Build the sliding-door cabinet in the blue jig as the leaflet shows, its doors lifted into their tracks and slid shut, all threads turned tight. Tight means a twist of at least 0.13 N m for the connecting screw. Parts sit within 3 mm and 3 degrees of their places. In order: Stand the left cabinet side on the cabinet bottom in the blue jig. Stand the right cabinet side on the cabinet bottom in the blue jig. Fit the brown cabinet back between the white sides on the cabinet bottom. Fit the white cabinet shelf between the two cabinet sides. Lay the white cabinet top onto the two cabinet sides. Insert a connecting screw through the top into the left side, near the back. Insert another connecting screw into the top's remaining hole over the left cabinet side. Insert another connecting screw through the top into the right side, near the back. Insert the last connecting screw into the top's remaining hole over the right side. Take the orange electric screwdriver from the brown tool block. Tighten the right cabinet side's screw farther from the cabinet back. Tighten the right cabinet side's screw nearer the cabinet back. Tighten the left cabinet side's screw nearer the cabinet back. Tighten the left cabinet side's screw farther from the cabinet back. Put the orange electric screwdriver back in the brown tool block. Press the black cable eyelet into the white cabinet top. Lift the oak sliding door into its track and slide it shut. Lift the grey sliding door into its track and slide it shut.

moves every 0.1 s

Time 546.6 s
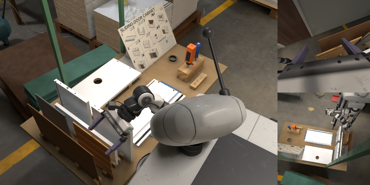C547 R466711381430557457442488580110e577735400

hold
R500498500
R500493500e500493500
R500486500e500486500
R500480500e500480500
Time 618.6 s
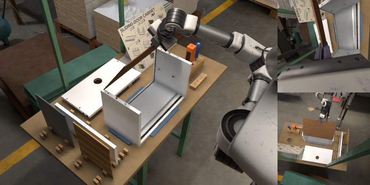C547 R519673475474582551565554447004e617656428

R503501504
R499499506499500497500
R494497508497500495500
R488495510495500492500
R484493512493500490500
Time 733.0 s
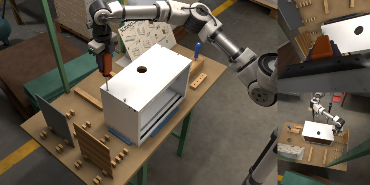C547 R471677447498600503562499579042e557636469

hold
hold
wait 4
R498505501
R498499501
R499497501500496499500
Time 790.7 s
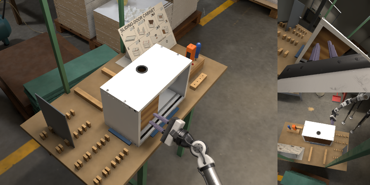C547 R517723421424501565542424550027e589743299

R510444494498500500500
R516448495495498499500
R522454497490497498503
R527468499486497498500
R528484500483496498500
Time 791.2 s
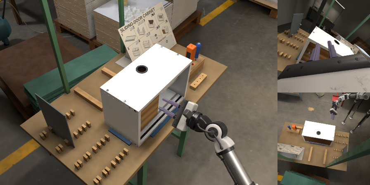C547 R526699419423511562539431561027e605725304

R530495502481495497500
R529499502480495497505
R529500502481496497500
R529501502481496497500
R529500501481496497500
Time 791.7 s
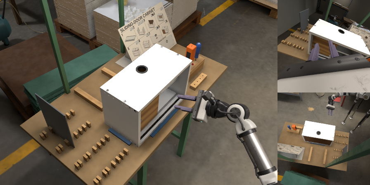C547 R541698419419534548530454584032e613708309

R528500501481495497500
R529500501481495497500
R529500501481496496504
R528500501481496496500
R527499501482496497500
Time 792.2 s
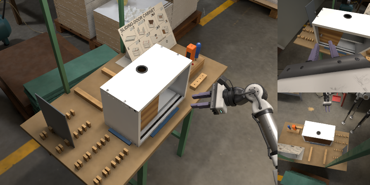C547 R556698419419552527522484596033e614693317

R522500500485496498500
R516500500490497498500
R508500500495499498500
R503500500498500499500
hold
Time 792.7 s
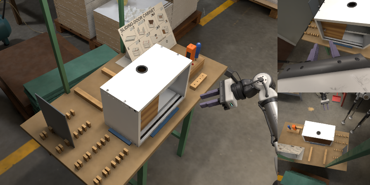C547 R563698419419557515518500598036e612686322

hold
hold
B505498506
B513496516
B522493530
B531491541
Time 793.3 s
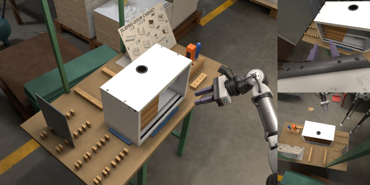C547 R556698424419557512514499599036e608686330

B540489552
B547488561
B553487569
B557486574
B560485578
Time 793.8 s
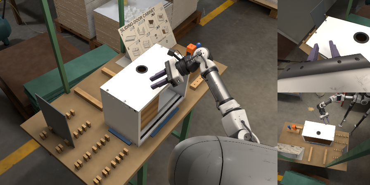C547 R510698446418557493491500600036e582686365

B561485579
B561486579
B559486577
B556487573
B550487566
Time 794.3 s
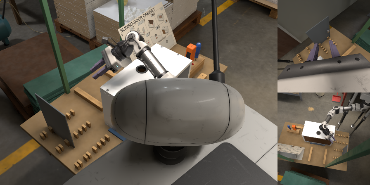C547 R447699458423557471464500593036e539686400

B544489557
B536490548
B528492537
B519494525
B509497512
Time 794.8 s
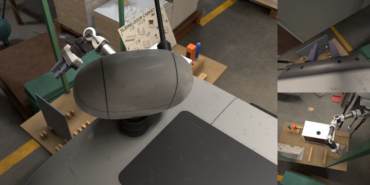C547 R411699457429557459450500587036e511686414

hold
hold
hold
hold
hold
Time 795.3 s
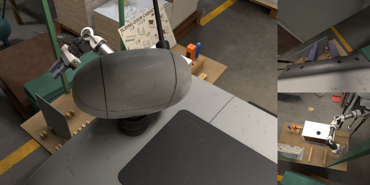C547 R410698457429557459450500586036e510686415

hold
hold
Re504491500
Re508475501
R500499500e509466501
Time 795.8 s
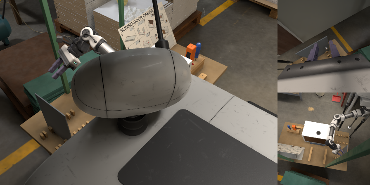C547 R410699457429557459450500586036e511682415

Re508464500
hold
R500499501e501461498
Re499457497
Re496457496
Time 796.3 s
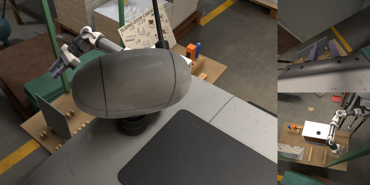C547 R410698457429557458450500586036e513663414

Re493466496
R499500500501500500500e491466495
R499499500e488469496
Re491480497
hold
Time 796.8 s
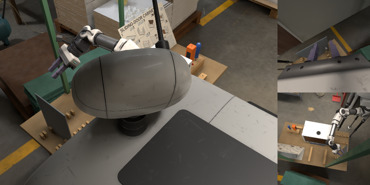C547 R410698457429557459450499586036e508648412

hold
R500500500
hold
R499504500500499500500
R497516500500495500500
R494530500500490500500
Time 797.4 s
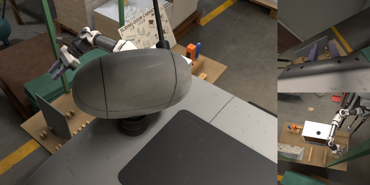C547 R409702457431557456446500584036e507650413

R491543500500486500500e467534513
R490550499500484500500e460539511
R490553498500484500500e455542508
R491553498500486500500
R492551497500491500500
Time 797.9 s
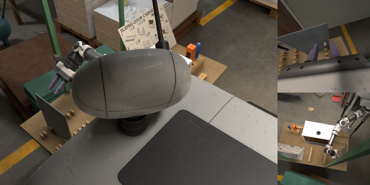C547 R405728456444557439426500567036e487670418

R493547495500495500500
R495538495
R496527496
R498513498
hold
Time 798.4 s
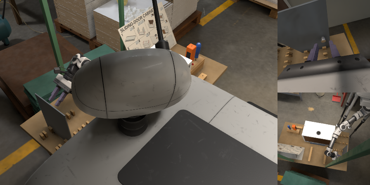C547 R402742454446556437424500565036e480682418

hold
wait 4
R501500500
hold
hold
hold
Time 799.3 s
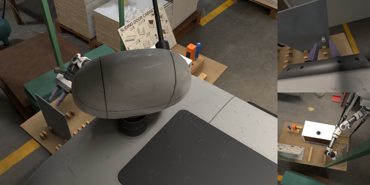C547 R403742454446557438424500565036e481681418

R496506495500499499500
R493513489
R491516486500498499500
R492515488500498499500
R492512489
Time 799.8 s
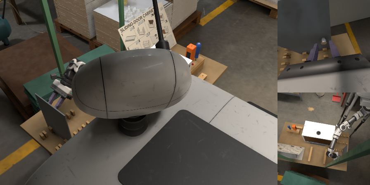C547 R399748449449557436422501563036e479683418

R493510490e498500500
R493508492
R494507492
R496505495
hold
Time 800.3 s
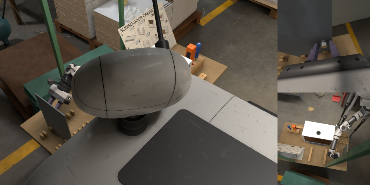C547 R396752446449557436422501563036e479684418

hold
R500500500500500500464
hold
hold
hold
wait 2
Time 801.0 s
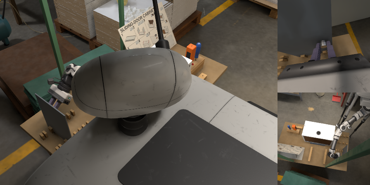C547 R396752446449557436422501563021e479684418

hold
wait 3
R500486500
R500472500
R501460500500501500500
R502456499499502500500
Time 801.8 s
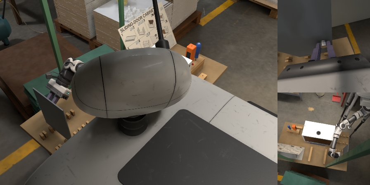C547 R396740446448558437423500564021e482678418

R504451499499505500500e523464501
R506446498499507500500e529458498
R508443498500509500500e532457496
R508442498500509500500e530459493
R508443498499509500500e527460490
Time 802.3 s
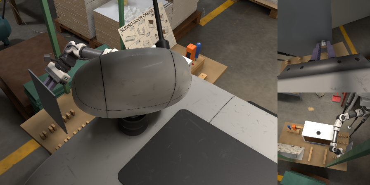C547 R400713445440558445433500574021e497657417

R507443498499509500500e524462488
R507443498499509500500
R509443498499510500500e526474487
R515448499499512500500e536485486
R523454502500514500500e544494485
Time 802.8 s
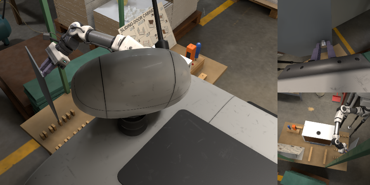C547 R405685444430558458449501586021e511642409

R533469506500517500500e550500483
R538484508499518500500e551505481
R535494508499515501500e542508483
R526497506499510501500e529505486
R514499503499506500500
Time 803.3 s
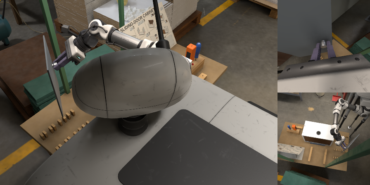C547 R421678447422558477472500596021e533643400

hold
hold
hold
B499500499
B494498496
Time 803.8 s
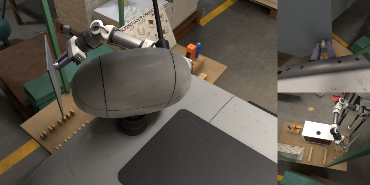C547 R422679447422558478473501596021e534642399

B485493489
R502499500 B474488480
B463483472
B453480465
B445477460
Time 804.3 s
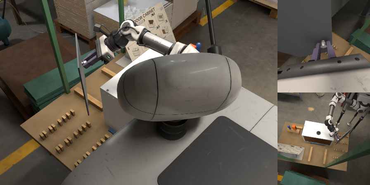C547 R454679451420558485482501598021e558643394

B440475456
B437474454
B436473453
B437474453
B440475455
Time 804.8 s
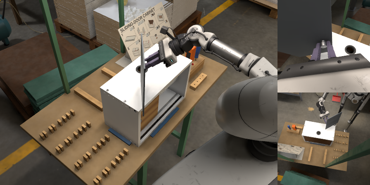C547 R515679449418558498498501600021e607643376

B446477459
B453480465
B462484472
B472488479
B483492487
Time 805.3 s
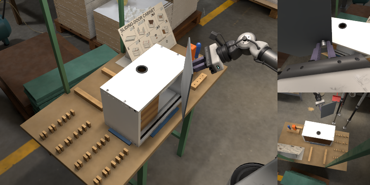C547 R553678443419558507509500600021e640643359

hold
hold
hold
hold
hold
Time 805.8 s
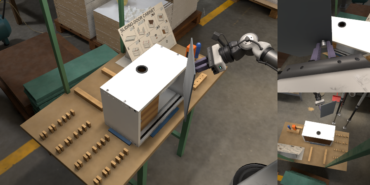C547 R554679443419558507509500600021e642643357

hold
hold
R505507503499505499500
R512516507498510497500
R518524511498514495500e506499491
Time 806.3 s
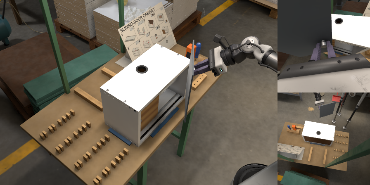C547 R557683444421560514518501598021e643642356

R520527513498516494500e506500491
R522531514497518493500e507502491
R522534514497518493500e504499494
R519541514497517493500e499497500
R516548515498515492500e497501505
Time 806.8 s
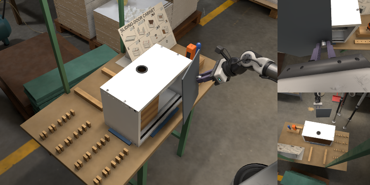C547 R567701452437570533547501588021e645641353

R511552514498512493500e494506512
R507554513498509494500
R504554512497506494500
R502555512497505494500
R501555511498505494500
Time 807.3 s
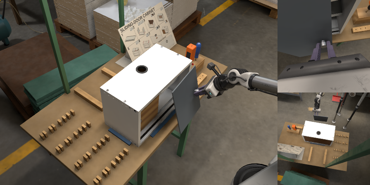C547 R570730458450578538559498581021e640645362

R500553511499505495500
R499547510498504495500
R497538511498503496500
R491523512
R487509512
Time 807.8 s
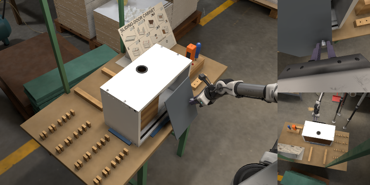C547 R568749464458582538563496578021e631652374

R490501508
hold
R499499499
hold
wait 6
R499499500
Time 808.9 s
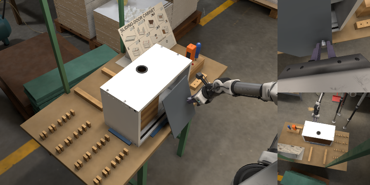C547 R566749465458582538563496578021e629652376

hold
hold
hold
R491498505501500500500
R482497510501501500500
R479497513
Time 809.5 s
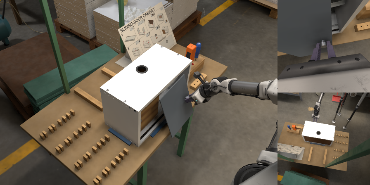C547 R563749467458582539563495578021e626652378

R484498511
R491497506
R497494503
R499494501
R499495500
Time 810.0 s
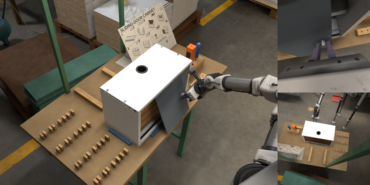C547 R558747471459582540563494577021e622651381

R499497500
R499497500
hold
hold
hold
R498499499500500503500
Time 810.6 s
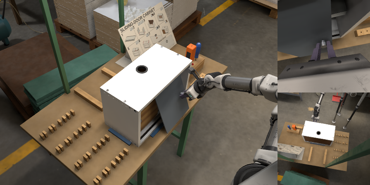C547 R558746471459582540563494577021e622651381

R496499499500500505500
R494499499500500507500
R494499500500500508500
R494500502502500508500
R493500505505500508500
